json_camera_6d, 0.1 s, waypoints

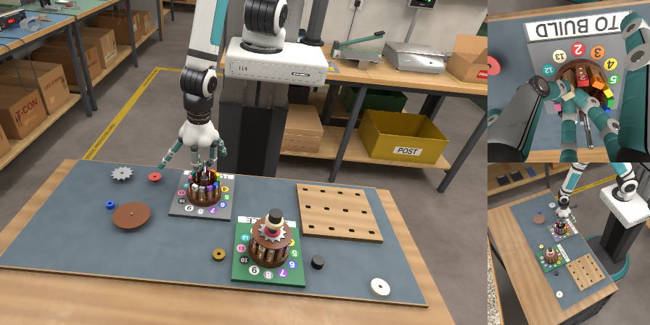R -127 8 858, -8 79 61, 46 57 -68, 6, tips 0 -10 146, 89 -29 145, 6 9 147, -7 9 146, -100 -33 140. Base. Camera 639, 8 -79 -60
{"arm": {"position": [-0.127, 0.008, 0.858], "rotation": [0.885, -0.223, 0.409, 0.459, 0.569, -0.682], "gripper": 0.006, "thumb": [0.000, -0.010, 0.146], "index": [0.089, -0.029, 0.145], "middle": [0.006, 0.009, 0.147], "ring": [-0.007, 0.009, 0.146], "little": [-0.100, -0.033, 0.140]}, "base": [0.000, 0.000, 0.000]}

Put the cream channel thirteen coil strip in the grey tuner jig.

{"arm": {"position": [-0.127, 0.012, 0.860], "rotation": [0.889, -0.217, 0.404, 0.451, 0.570, -0.687], "gripper": 0.000, "thumb": [0.000, 0.002, 0.139], "index": [0.089, -0.029, 0.145], "middle": [0.000, 0.000, 0.140], "ring": [0.000, 0.000, 0.140], "little": [-0.100, -0.032, 0.140]}, "base": [0.001, -0.001, 0.000]}
